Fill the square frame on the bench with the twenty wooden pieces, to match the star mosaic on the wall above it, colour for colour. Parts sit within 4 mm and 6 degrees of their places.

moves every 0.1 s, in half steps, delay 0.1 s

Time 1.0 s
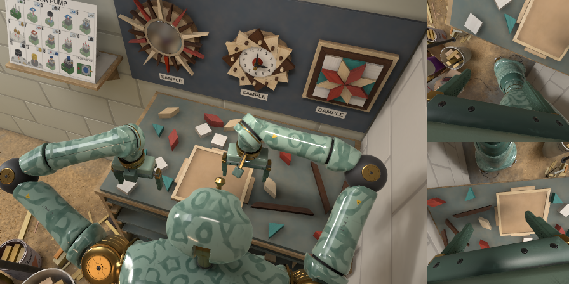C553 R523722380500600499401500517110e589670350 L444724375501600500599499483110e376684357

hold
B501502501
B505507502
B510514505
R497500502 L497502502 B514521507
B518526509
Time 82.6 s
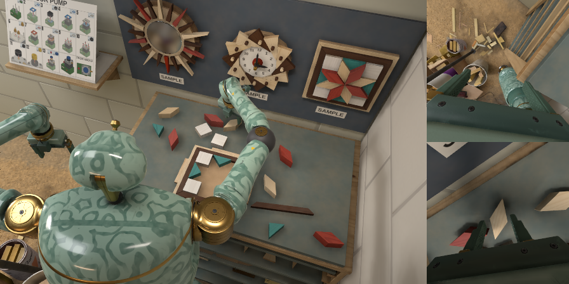C553 R522775485511598516582500442051e537712407 L356755423500600500600500499110e307703370

hold
hold
hold
hold
R501508497
R501516497
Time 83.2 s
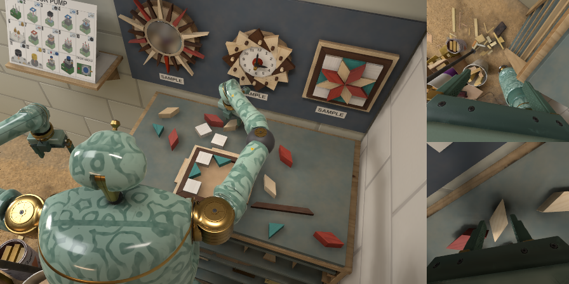C553 R522776485511598516582500443051e537713407 L356755423500600500600500499110e307703370

R501514497
R500506500
hold
hold
R499500498500500500460
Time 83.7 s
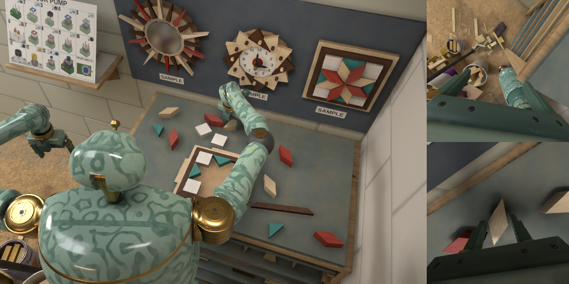C553 R522779485511598516582500443051e537714407 L356755423500600500600500499110e307703370

R499500498500500500460
R502498499500500500462
hold
hold
R499490498
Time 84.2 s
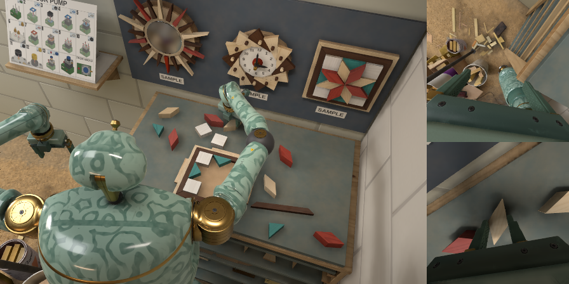C553 R522779485511598516582500443037e537714407 L356755423500600500600500499110e307703370

R499476498
R498458497500498500500
R497444490500494500500
R491448473500486500500
R487460457500478500500
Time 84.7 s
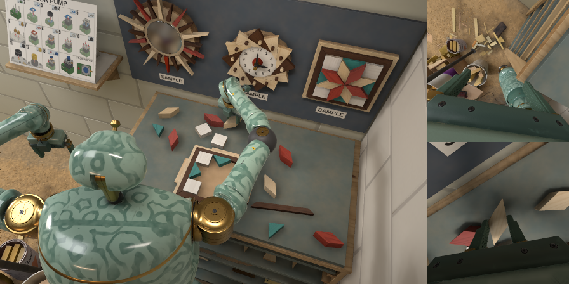C553 R521770483511598517584500445037e541708405 L356755423500600500600500499110e307703370

R480480445500472500500
R477492437498466501500
R475500433498464501500
R474500432498464501500
R474500432498464501500
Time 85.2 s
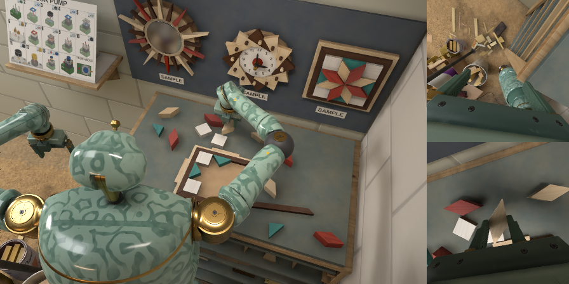C553 R516766468506598519596500471037e553706396 L356755423500600500600500499110e307703370

R473500430498462501500
R473502430500462500500
R474500432500462500500
R474500432498464501500
R474500432497464499500
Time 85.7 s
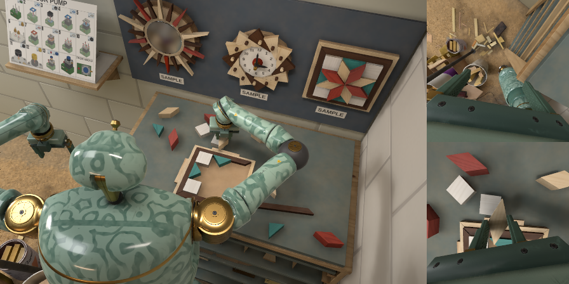C553 R509766450499598521600500504037e561706387 L356755423500600500600500499110e307703370

R474500432497462499500
R474500432498462501500
R475504433500466500500e515496478
R478510441500468500500
R484514456498476501500
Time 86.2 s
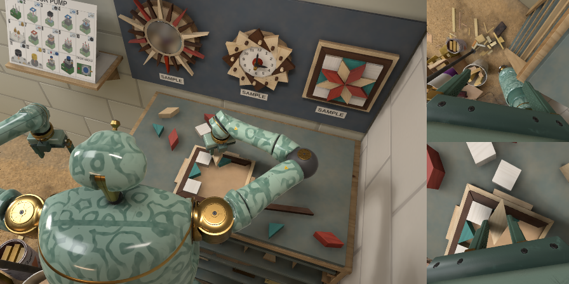C553 R502766433493598519593500536037e566706381 L356755423500600500600500499110e307703370

R488514472498484501500
R494510485
hold
hold
hold
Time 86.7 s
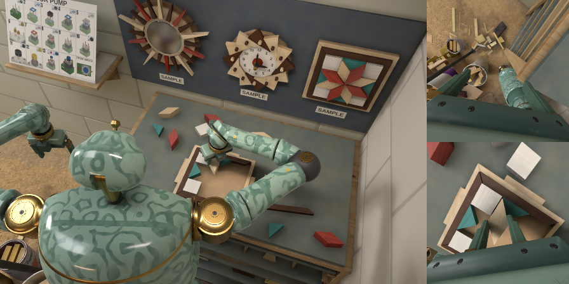C553 R500769427491598517589500545037e566707380 L356755423500600500600500499110e307703370

R502502499
R500504500
R500508500
R500508500
R500508500500498500500
R500508500
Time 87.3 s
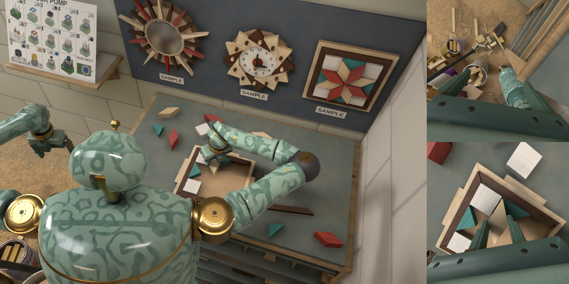C553 R500771428491598517589500546037e566708380 L356755423500600500600500499110e307703370

R500508500
R500510500
R500516500
R501520502
R501514502
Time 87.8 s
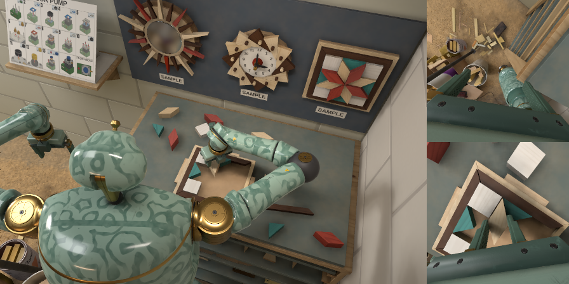C553 R500774428491598517589500546037e566709381 L356755423500600500600500499110e307703370

R500506500
hold
hold
R499500498500502500510
hold
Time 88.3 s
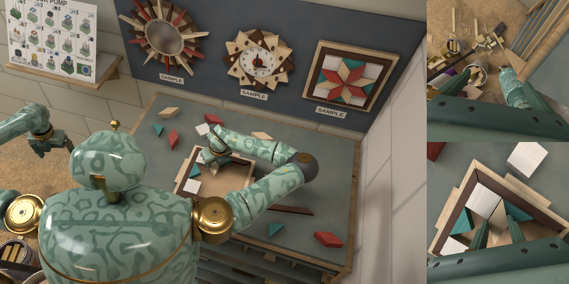C553 R500776428491598517589500545047e566710381 L356755423500600500600500499110e307703370

R500500500500500500500
hold
R500494500
R499484498
R505476501500498500500
R517472509
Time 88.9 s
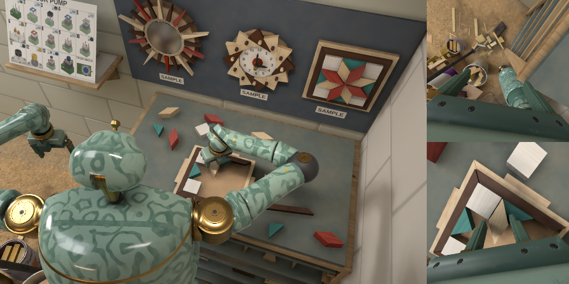C553 R500774428491598517589500546047e566709380 L356755423500600500600500499110e307703370

R532478523497494499500
R548488535494492497500
R563496545494488497503
R573500555495486496500
R580500558494486494500
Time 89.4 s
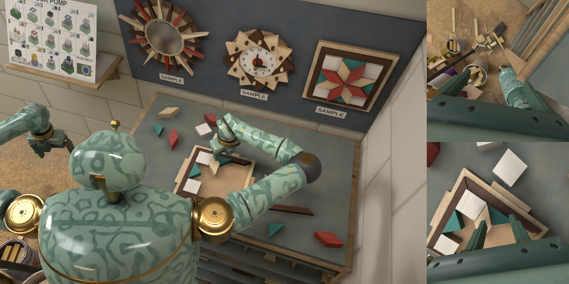C553 R512770437491599513585501552050e567707378 L356755423500600500600500499110e307703370

R582500559492486493500
R582500559492484493500
R583498560494484494500e481486527
R583498560494486494500
R583500560496486493500
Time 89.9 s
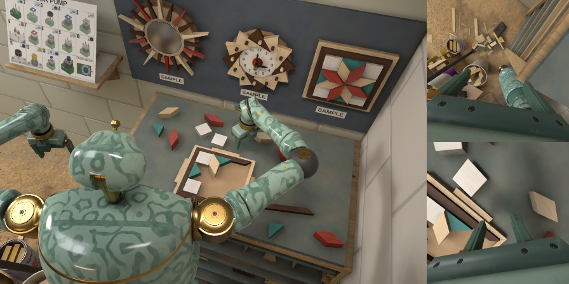C553 R534770453494600505577501563050e563704385 L356754423500600500600500499110e307703370

R576510556495486491500
R565522548496488493500
R549528537497490495500
R534526522
R519516512500496496500
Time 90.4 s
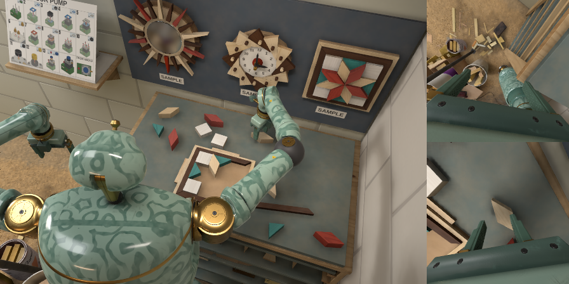C553 R551775465498600500570501571050e555707394 L356755423500600500600500499110e307703370

R507506505501498497500
hold
hold
hold
R499508498
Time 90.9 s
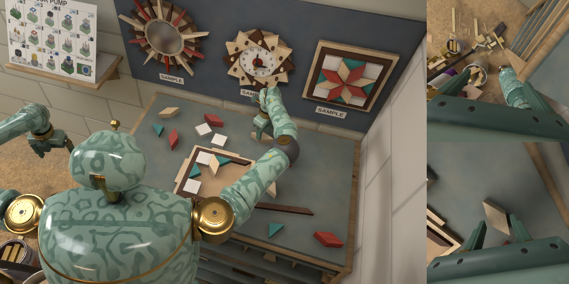C553 R552777466500600500569500572050e554708395 L356754423500600500600500499110e307703370

R499516498
R499514498
R500506500
hold
hold
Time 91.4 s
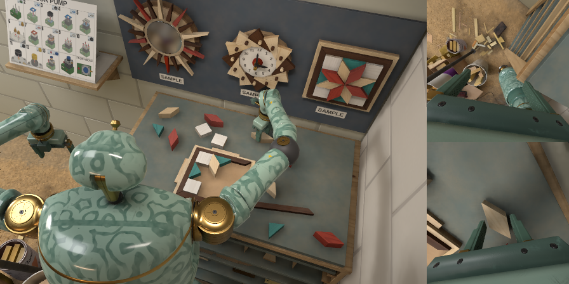C553 R552779466500600500570500572050e554709395 L356755423500600500600500499110e307703370

R500500500500500500460
R500500500500500500460
R499500498500500500490
R499500498500500500490
R499498498500500500490
R499490498
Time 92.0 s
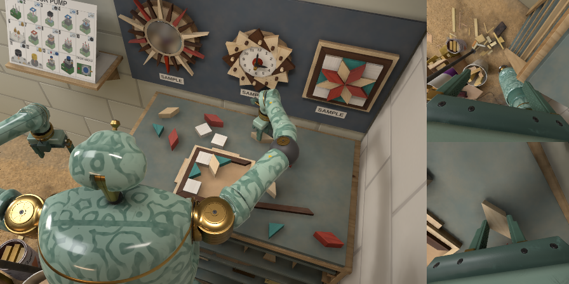C553 R552779466500600500570500572037e554709395 L356755423500600500600500499110e307703370

R495476496
R484454484500496500500
R467440471500494500500
R449442456500490500500
R435452443498486501500
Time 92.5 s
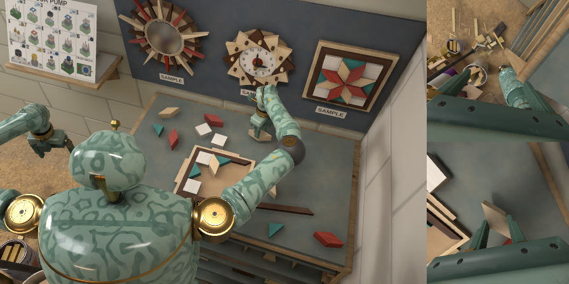C553 R544767459500600501565499576037e559703390 L356755423500600500600500499110e307703370

R425472435498484501500
R420488433498484501500
R416496431498484501500
R416498431498484501500
R416500431498482501500
